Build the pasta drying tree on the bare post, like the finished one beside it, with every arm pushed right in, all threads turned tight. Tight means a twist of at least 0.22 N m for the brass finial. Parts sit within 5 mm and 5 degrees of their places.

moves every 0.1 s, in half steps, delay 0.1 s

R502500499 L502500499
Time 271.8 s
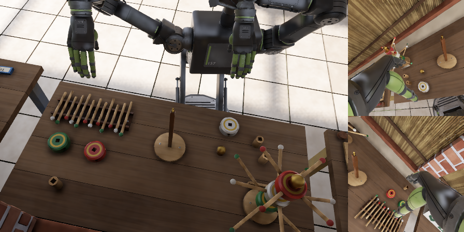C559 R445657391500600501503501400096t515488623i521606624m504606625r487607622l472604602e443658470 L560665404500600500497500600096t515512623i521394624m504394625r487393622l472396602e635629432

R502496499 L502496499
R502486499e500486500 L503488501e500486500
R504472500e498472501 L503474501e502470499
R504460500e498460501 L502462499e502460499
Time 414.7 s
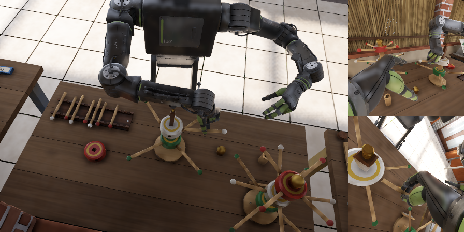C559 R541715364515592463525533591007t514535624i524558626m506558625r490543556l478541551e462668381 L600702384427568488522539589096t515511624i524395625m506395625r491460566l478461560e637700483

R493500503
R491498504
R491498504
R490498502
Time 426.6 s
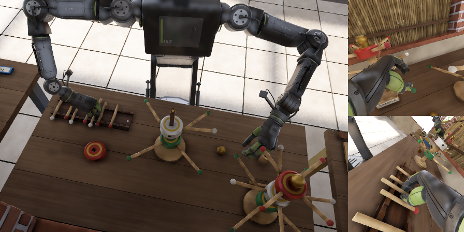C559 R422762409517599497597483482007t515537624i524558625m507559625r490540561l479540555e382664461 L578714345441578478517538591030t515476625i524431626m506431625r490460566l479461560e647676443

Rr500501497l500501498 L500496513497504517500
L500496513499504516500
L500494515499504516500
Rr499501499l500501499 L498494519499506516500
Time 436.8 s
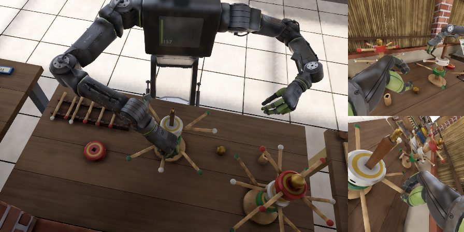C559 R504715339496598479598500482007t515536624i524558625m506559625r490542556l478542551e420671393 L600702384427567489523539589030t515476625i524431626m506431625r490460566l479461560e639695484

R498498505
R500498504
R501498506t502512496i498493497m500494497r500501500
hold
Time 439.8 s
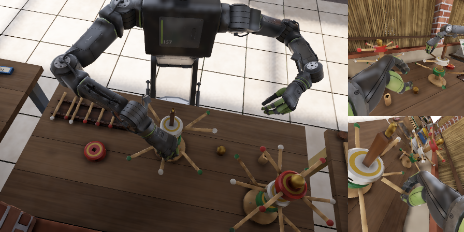C559 R504715337496598480599501483007t515536624i523558625m507558625r490543556l478542550e421670392 L600702384427567489523539589030t515476625i524431626m506431625r490460566l479461560e639696484

R501502508
R500500509
R499498507
R499498507
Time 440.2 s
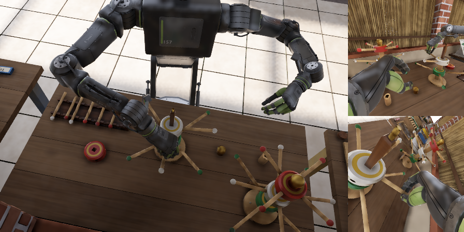C559 R504715339496598480599501483007t515536624i523558625m507558625r490543556l478542550e421671392 L600702384427567489523539589030t515476625i524431626m506431625r490460566l479461560e639696484

R501498506
R501498506
hold
hold
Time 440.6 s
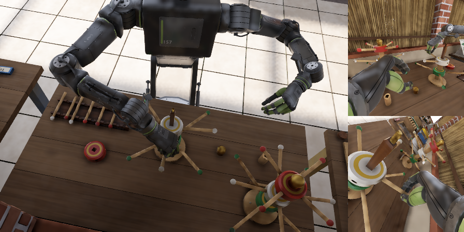C559 R505715340496598480599501483007t515536624i523558625m507558625r490543556l478542550e420670393 L600702384427567489523539589030t515476625i524431626m506431625r490460566l479461560e639696484

hold
R499500498
R498500495
R498500495
hold
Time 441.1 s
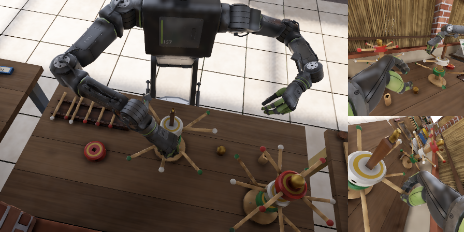C559 R505715339496598480599501484007t516536624i523558625m507558625r490543556l478542550e420670392 L600702384427567489523539589030t515476625i524431626m506431625r490460566l479461560e639696484

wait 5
R497500499t500506498i500497499m500497499
R498500501t499500500i500499500m500499500
Rt500498500i500502500m500502500
Rt500496500i500504500m500504500
hold
Ri500502500m500503500
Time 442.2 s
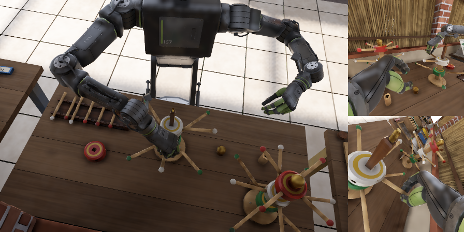C559 R505715339496598480599501483012t516533624i523560625m507560625r490543556l478542550e420671392 L600702384427567489523539589030t515476625i524431626m506431625r490460566l479461560e639696484

R499500503t500498500i500501500r500499502l500499501
R498500501t500494500i500506500m500506500r500498506l501498505
R497502493t500493500i500507500m499506500r500498505l501497505
R494504483r500498504l501498506
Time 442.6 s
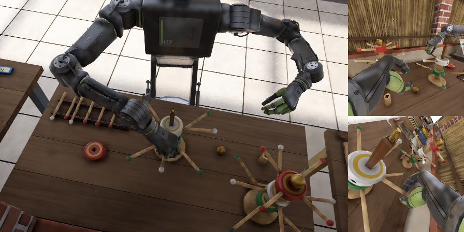C559 R504715339496598480599501483022t516528624i524565625m507566625r490541560l478540553e420671392 L600702384427567489523539589030t515476625i524431626m506431625r490460566l479461560e639696484

R491508467r500498503
R488512449m500501500r500499503l500501503
R485514439l500500502
R485516434r500500502
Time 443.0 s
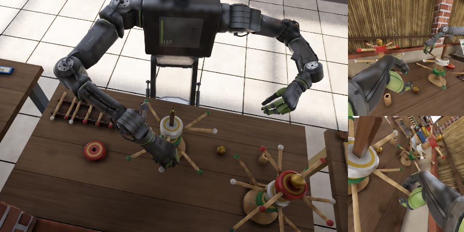C559 R502717330496598480599501483030t515524624i524569625m506569625r490539564l478539558e424672391 L600702384427567489523539589030t515476625i524431626m506431625r490460566l479461560e639696484

R490520430r500500502
R494528430r500501501e556508479
R500544438500500500500r500501501e562512481
R505556449
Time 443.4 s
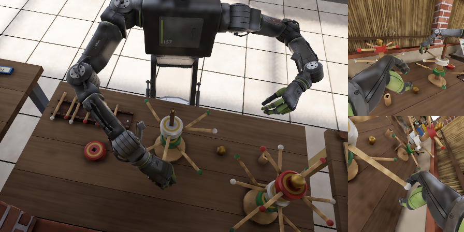C559 R501723314496598481599501484030t515524624i524569625m506569625r490540566l478539559e434674387 L599702384427567489523539589030t515476625i524431626m506431625r490460566l479461560e639696484

R507560468
R510552482
R507536490
R503520497
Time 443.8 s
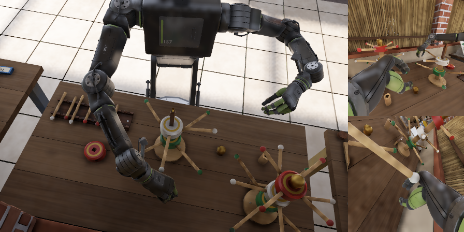C559 R503735308496598481599501484030t515524624i524569625m506569625r490540566l478539559e446679384 L600702384427567489522539589030t515476625i524431626m506431625r490460566l479461560e639695484

R500508500
hold
hold
hold
hold
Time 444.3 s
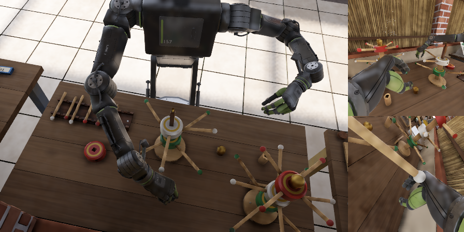C559 R503737308496598481599501484030t515524624i524569625m506569625r490540566l478539559e448681384 L600702384427567489522539589030t515476625i524431626m506431625r490460566l479461560e639695484

R498498505
R501498511
R500500515
R500500520
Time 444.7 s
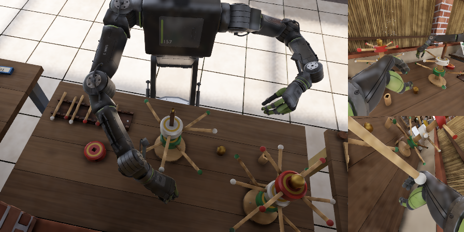C559 R503736309496598480599501484030t515524624i524569625m506569625r490540566l478539559e446681384 L600702384427567489523539589030t515476625i524431626m506431625r490460566l479461560e639695484

R501502522
R502502523
R502504523
R504506529
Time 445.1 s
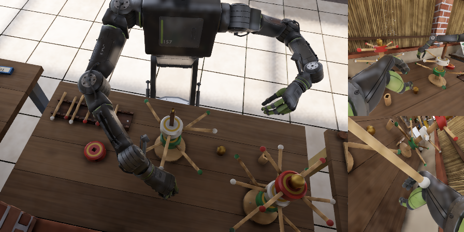C559 R503736313496598481599500483030t515524624i524569625m506569625r490540566l478539559e442682386 L599702384427567489523539589030t515476625i524431626m506431625r490460566l479461560e639695484

R505506531
R507504530e473498508
R506506528
R505506526
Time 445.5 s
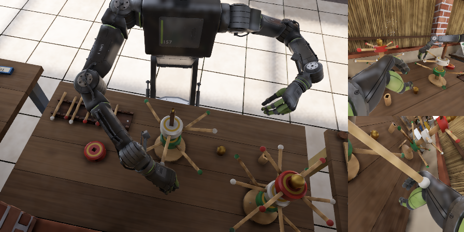C559 R504737317497599483599501483030t515524624i524569625m506569625r490540566l478539559e438682387 L599702384427567489522539589030t515476625i524431626m506431625r490460566l479461560e639696484

R504504523
R503504516
R505504515
hold
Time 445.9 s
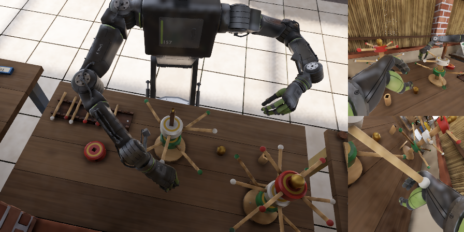C559 R504738319497599484599500483030t515524624i524569625m506569625r490540566l478539559e436682387 L599702384427567489523539589030t515476625i524431626m506431625r490460566l479461560e639696484

hold
hold
Rt499500500
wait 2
R506504508
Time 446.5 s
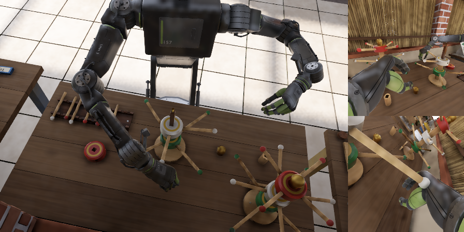C559 R504737320498599486599500484030t515524624i524569625m506569625r490540566l478539559e436682387 L599702384427567489523539589030t515476625i524431626m506431625r490460566l479461560e639696484

R503502503
R501496493
R499488483
R496466476
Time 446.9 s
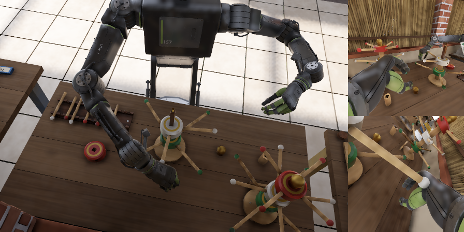C559 R504737319497599485599500484030t515524624i524569625m506569625r490540566l478539559e437682387 L599702384427567489523539589030t515476625i524431626m506431625r490460566l479461560e639696484

R487446477t500504500i500496500m500495500
R472440486497500499500
R450442496500500496500t500504500m500495500
R425458508504500494500t500504500i500496500m500496500e446480516
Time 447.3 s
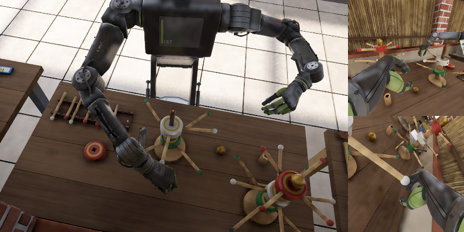C559 R501727315497598481599500484024t515527624i524567625m506566625r490540566l478539559e437677386 L600702384427567489522539589030t515476625i524431626m506431625r490460566l479461560e639695484

R405474517507500492500i500496500
R394486528508500494500t500501500i500499500m500499500
R393494540508500494500t501503499i500499500m500498499r500500499
R393500555506500495500t500502500i500499500m500499500r500500501
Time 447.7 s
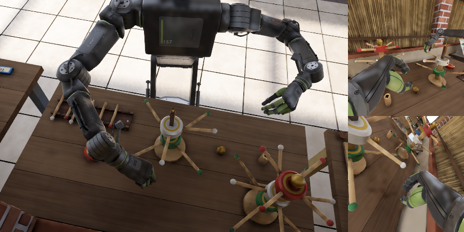C559 R482721318501599485599496483017t515530624i524563625m506562625r490540566l478539559e423675392 L599702384427567489523539589030t515476625i524431626m506431625r490460566l479461560e639696484

R398506566507500497500t500503500m500498500r500500499e417500564
R404512574508500499500t501507498i499496499m500496499r500500497l501501498
R412520582506500499500t500499500i500501500m500501500r500501500l501500500
R419524587504500500500t500498501i500500501r500500501
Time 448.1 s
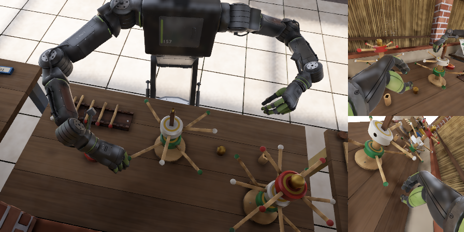C559 R460722332504599490598494483011t515534624i523561625m506560625r490540565l479539559e405676406 L599702384427567489523539589030t515476625i524431626m506431625r490460566l479461560e639695484

R423526592505500502500i501501501
R429530594505500502500l500500501
R434534596505500502500
R437536599506500504500
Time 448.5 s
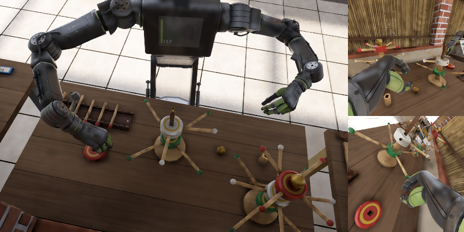C559 R443727353503600493598496483014t515532624i524561626m506562625r490540566l479539559e391676426 L599702384427567489522539589030t515476625i524431626m506431625r490460566l479461560e639695484

R438536601
R439538598503500503500
R440540600504500505500
R443542596504500505500
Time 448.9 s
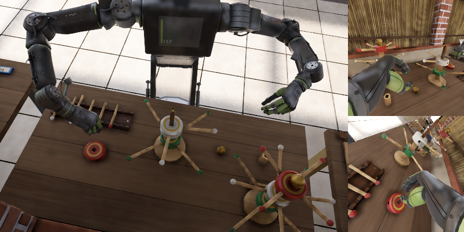C559 R429735375501600496598498482015t515532625i524561626m506562625r490540566l479539560e383670447 L599702384427567489523539589030t515476625i524431626m506431625r490460566l479461560e639695484

R443544596504500505500
R440544595504500505500
R439544589503500503500e501464555
R442540579503500503500e504474542
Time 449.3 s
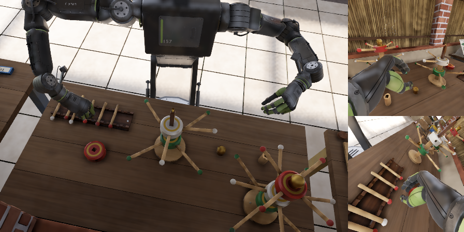C559 R416744397497600498598502482014t515532625i524561626m506562625r490540566l479539560e382660462 L599702385427567489523539589030t515476625i524431626m506431625r490460566l479461560e639695484

R451534566503500503500e503484531
R468524545503500503500e503486516
R481512522e501490508
R493506508503500501500
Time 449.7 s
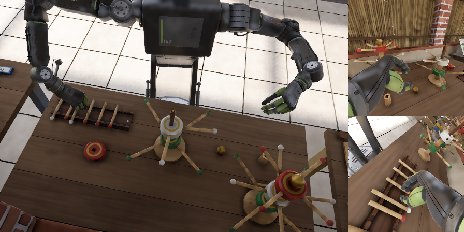C559 R406751412495600500598505482015t515532625i524561626m506562625r490540566l479539560e383655470 L599702385427567489523539589030t515476625i524431626m506431625r490460566l479461560e639695484

hold
hold
hold
hold
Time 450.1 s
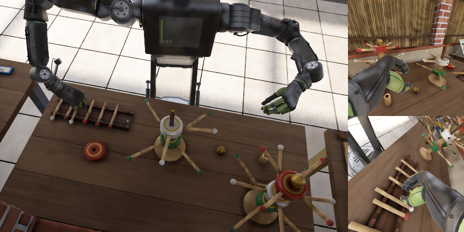C559 R405752413495600501598505482015t515532625i524561626m506562625r490540566l479539560e383655470 L599702385427567489523539589030t515476625i524431626m506431625r490460566l479461560e639695484

hold
hold
R502502499
hold
R501500497
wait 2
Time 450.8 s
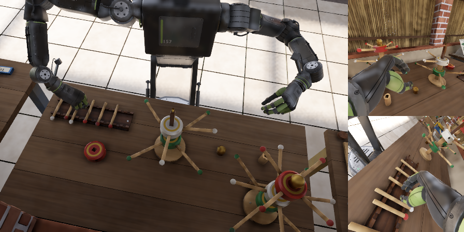C559 R405752413495600502598505482015t515532625i524561626m506562625r490540566l479539560e383656469 L599702385427567489523539589030t515476625i524431626m506431625r490460566l479461560e639695484

R494504501
R487508501
R479514503
R476518504
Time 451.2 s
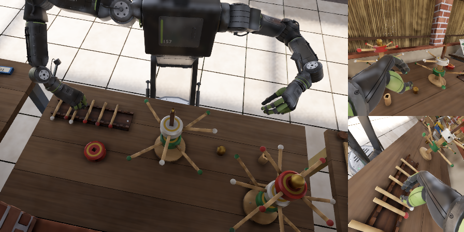C559 R404753413495600501598505482015t515532625i524561626m506562625r490540566l479539560e382656469 L599702385427567489523539589030t515476625i524431626m506431625r490460566l479461560e639695484

R482524504
R490528502
R497526499
R499524498
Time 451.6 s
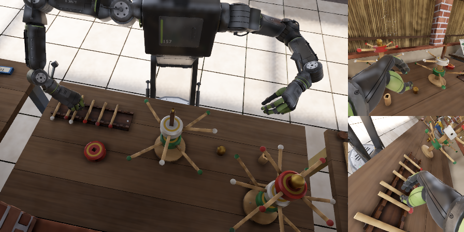C559 R400758413495600501598505482014t515532625i524561626m506562625r490540566l479539560e382658467 L599702385427567489523539589030t515476625i524431626m506431625r490460566l479461560e639695484

R500520500
R500512500
hold
R500502500
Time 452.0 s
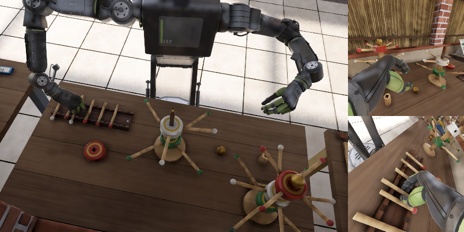C559 R400762413495600501598505482014t515532625i524561626m506562625r490540566l479539560e382660465 L599702385427567489523539589030t515476625i524431626m506431625r490460566l479461560e639695484

Rt500506500i500494500m500495500
hold
Rt500506500i500494500m500495500
Rt500503499i499497499m500499500
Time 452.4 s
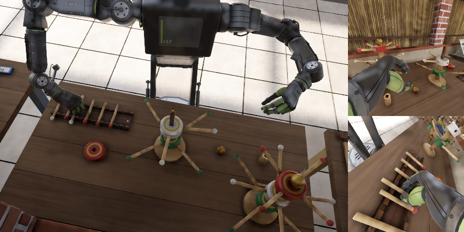C559 R400762413495600501598505482009t515534625i525558626m506559626r490540566l479539560e382660465 L599702385427567489523539589030t515476625i524431626m506431625r490460566l479461560e639695484

Rt501509497i498495498m500498498r500500499l500500499
Rt501514495i498493497m500495497r500500497l500500497
Rt501515495l501500497
Rt501513495i499492497r500500497
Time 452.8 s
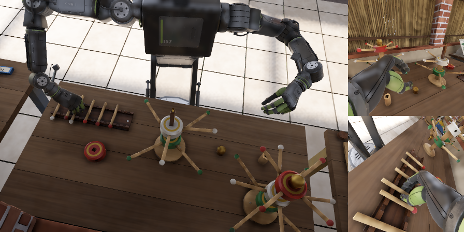C559 R400762413495600501598505482007t515536625i524558626m507559625r490540564l479539558e382660465 L599702385427567489523539589030t515476625i524431626m506431625r490460566l479461560e639695484

Rr500500497l501501497
hold
Rr500500497l500500498
Rr500500497l500500498
R502494499
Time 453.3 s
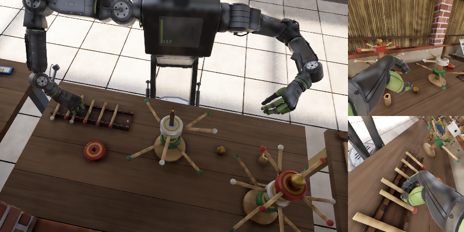C559 R400762413495600501598505482007t515536624i524558626m507559625r490540560l479540555e382660465 L599702385427567489523539589030t515476625i524431626m506431625r490460566l479461560e639695484

R502486499
R502472499500498500500r500501498l500501498
R505456498500494500500
R518448492498484501500
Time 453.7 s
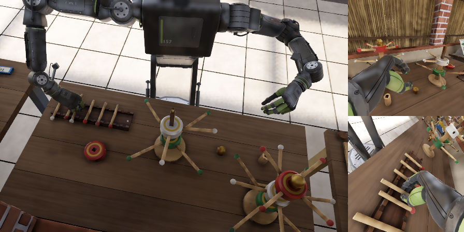C559 R400758413495600501598505483007t515536624i524558626m507559625r490540558l479540553e382658467 L599702385427567489523539589030t515476625i524431626m506431625r490460566l479461560e639695484

R535448486496472502500t502513496m499494497r499501499l500501499
R553450480496458500500
R566452476494446501500
R573454478494442501500r500502499
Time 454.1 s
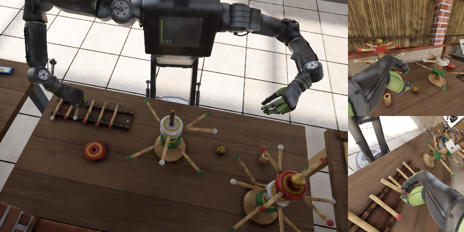C559 R407747410495600498600505503007t515536624i524558626m506558625r490541556l478541551e382656468 L599702385427567489523539589030t515476625i524431626m506431625r490460566l479461560e639695484

R575456481494442501500
R577458485494440501500
R577458487494440501500
R579460490493442499500
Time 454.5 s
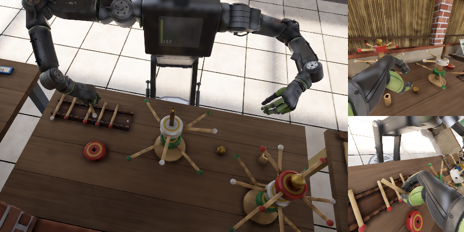C559 R424737405497599490588507547007t515536624i524557626m506558625r490543556l478541551e382662460 L599702385427567489523539589030t515476625i524431626m506431625r490460566l479461560e639695484

R581460494493442499500
R582462498493442499500e513532426
R583466499492442497500e520530418
R584468501492442497500e529532410
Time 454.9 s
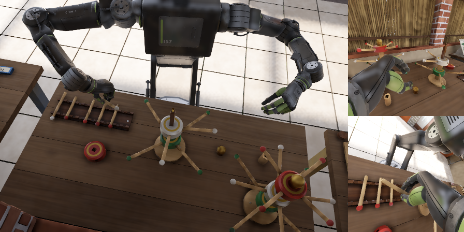C559 R442728404503599484559511580007t515536624i524557626m506558625r490543556l478541551e383670446 L599702385427567489523539589030t515476625i524431626m506431625r490460566l479461560e639695484

R584470506492442497500e537530406
R583472508494442496500e547524401
R583474508494444496500
R583476508494442496500
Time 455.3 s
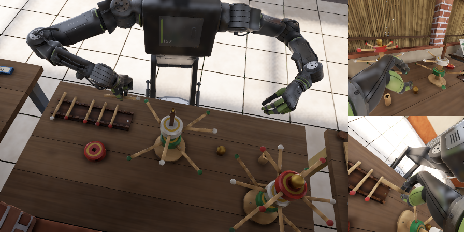C559 R461721404513597482519515597007t515536624i524557626m506558625r490543556l478541551e391676425 L599702384427567489523539589030t515476625i524431626m506431625r490460566l479461560e639695484

R579480510494442496500
R579482510493442494500e585504411
R578484508493442494500e585476417
R574486508495442494500e581456428
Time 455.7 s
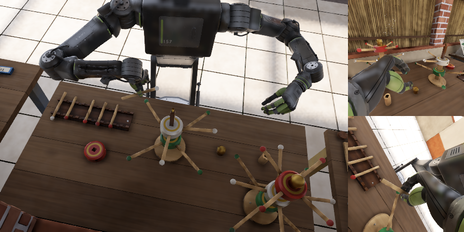C559 R480716406524596485476521595007t515536624i524557626m506558625r490543556l478541551e408679404 L599702384427567489523539589030t515476625i524431626m506431625r490460566l479461560e639695484

R571488507495442494500e588458438
R570492508495442494500e588460447
R569492506495442494500e588450456
R567494502497442493500e587452465
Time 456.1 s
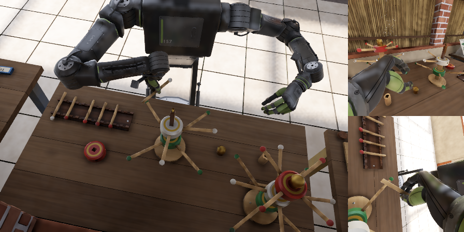C559 R497713408532594494438526574007t515536624i524557626m506558625r490543556l478541551e427670389 L600702384427567489523539589030t515476625i524431626m506431625r490460566l479461560e639695484

R562496500497442493500e582472473
R556498498497446493500e578486482
R549500491498452495500e560476488
R531508481500466496500e535478495
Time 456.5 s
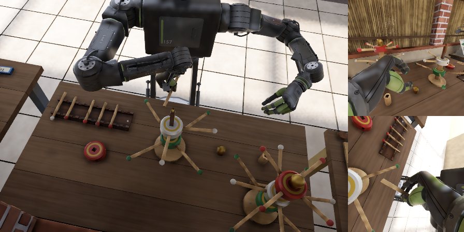C559 R511712408537593507414531540007t515536624i524557626m506558625r490543556l478541551e445662383 L600702384427567489523539589030t515476625i524431626m506431625r490460566l479461560e639695484

R514512474498480496500
R502514475
R496510477499498498500
R495508485t503513496i498492497m500495498
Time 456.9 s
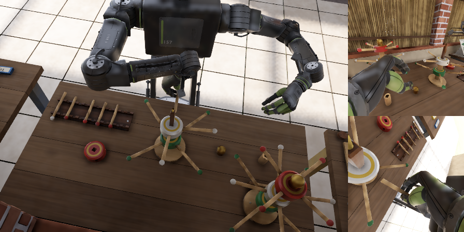C559 R516714404537592513409533524007t515536624i524557626m506558625r490543556l478541551e450660382 L600702384427567489522539589030t515476625i524431626m506431625r490460566l479461560e639696484

R497502493
hold
R497500499
hold
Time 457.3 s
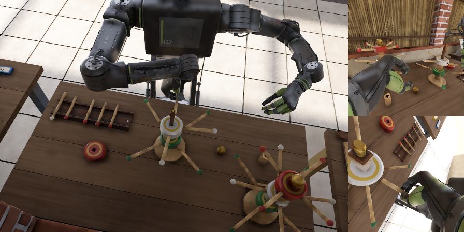C559 R515715401537592513409534524007t515536624i524557626m506558625r490543556l478541551e449661382 L600702384427567489523539589030t515476625i524431626m506431625r490460566l479461560e639696484

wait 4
R497500503
hold
R496500502
hold
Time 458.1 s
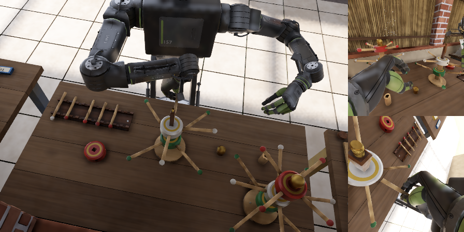C559 R515715401537592513409534524007t515536624i524557626m506558625r490543556l478541551e448661382 L600702384427567489522539589030t515476625i524431626m506431625r490460566l479461560e639696484

hold
R497502499
R497502497
R498504495
R498504495
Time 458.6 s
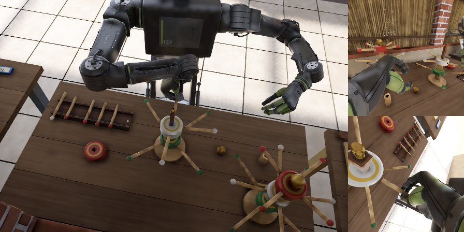C559 R515715401537592513409534524007t515536624i524557626m506558625r490543556l478541551e448661382 L600702384427567489522539589030t515476625i524431626m506431625r490460566l479461560e639696484

R498502495
hold
R498498496
R498498495
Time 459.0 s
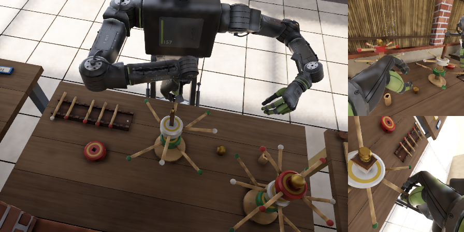C559 R515716400537592513409534524007t515536624i524557626m506558625r490543556l478541551e448662382 L600702384427567489522539589030t515476625i524431626m506431625r490460566l479461560e639696484

R496498495
R497498497
hold
R499500498
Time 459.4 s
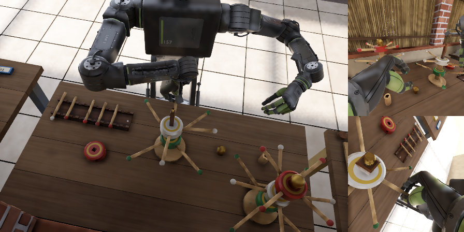C559 R514715399537592513409534524007t515536624i524557626m506558625r490543556l478541551e447661382 L600702384427567489523539589030t515476625i524431626m506431625r490460566l479461560e639696484

hold
R497500499
R497500503
R499500507
R499502507
